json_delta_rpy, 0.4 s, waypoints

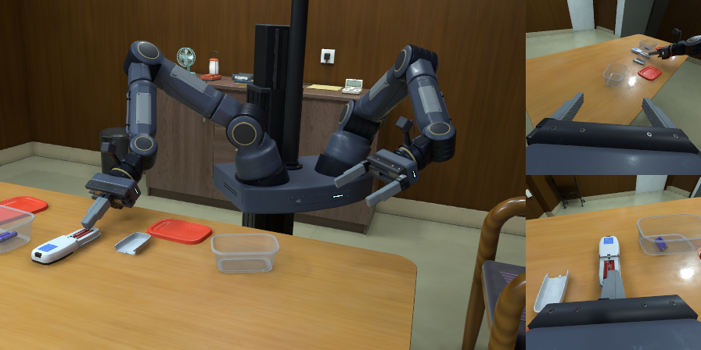R 308 -677 32, 57 -66 -49, -76 -65 0, 0. L 570 -178 139, -3 -91 -41, -100 3 0, 108. Camera 1350 -780 468, -85 42 -30, 43 90 5

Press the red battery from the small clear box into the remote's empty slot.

{"right": {"position": {"x": 6.4, "y": -7.6, "z": -0.5}, "rotation": {"roll": 0.3, "pitch": 0.1, "yaw": 0.0}, "grip": 0.02}, "left": {"position": {"x": 0.0, "y": 0.0, "z": 0.2}}}
